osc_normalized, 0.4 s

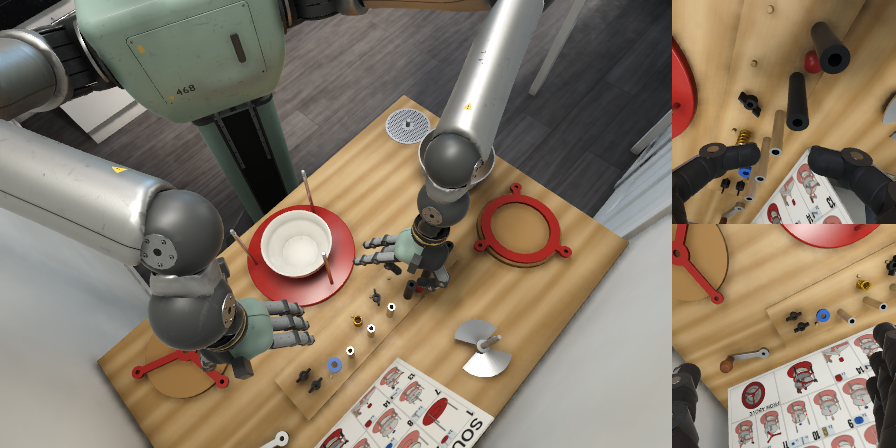R 604 -78 284, 0 0 -100, 0 100 0, 126, tips 0 -75 145, 23 74 147, 0 74 147, -23 74 147. L 562 209 124, 13 -21 -97, 77 64 -3, 32, tips 0 26 129, 23 -102 129, 0 -24 131, -23 -103 129. Base. Camera 745 38 873, -42 10 -90, 37 92 -7

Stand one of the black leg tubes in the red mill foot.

[0.000, 0.000, 0.000, 0.000, 0.000, 0.000, -1.00, 0.000, 0.000, 0.000, 0.000, 0.000, 0.000, 0.000, 0.000, 0.000, 0.000, 0.000, 0.000, 0.040, 0.034, -0.053, 0.017, -0.038, 0.000, 0.50, 0.000, 0.000, 0.000, 0.000, 0.000, 0.000, 0.000, 0.000, 0.000, 0.000, 0.000, 0.000, 0.000, 0.000, 0.000]
